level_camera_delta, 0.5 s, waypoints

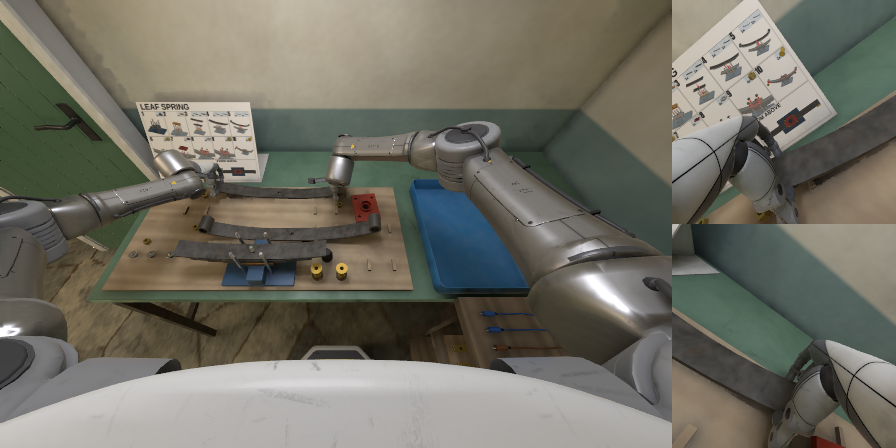R 0 654 611, 0 100 2, 4 -2 100, 27, tips 15 21 123, 17 80 123, 7 48 68, -11 46 61. L -449 638 614, 0 100 2, 3 2 -100, 27, tips 15 -21 123, 16 -80 123, 7 -48 68, -11 -46 61. Base. Head 0 55. Camera 689, 0 82 57, 100 0 0

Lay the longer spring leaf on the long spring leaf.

R500481495499500500485t502529491i505471487m500500500r500500500 L500481496500500501485t502471490i505529488m500500500r500499500 B500500500 E499500
